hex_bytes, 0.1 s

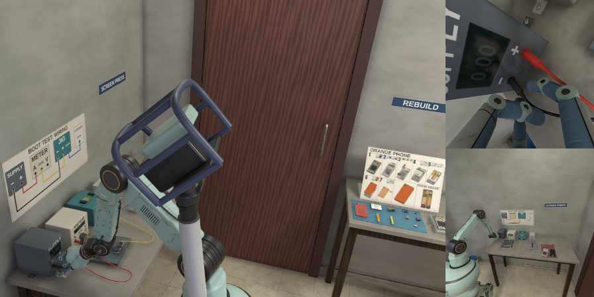R -553 1164 1240, -76 64 13, 61 76 -19, 29, tips 0 26 111, 18 11 146, -18 11 146. Base. Camera 2006, 3 43 90, 100 -8 0

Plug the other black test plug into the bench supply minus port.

7F97EC7DD800800800CB8800800800800800800800800800800800800
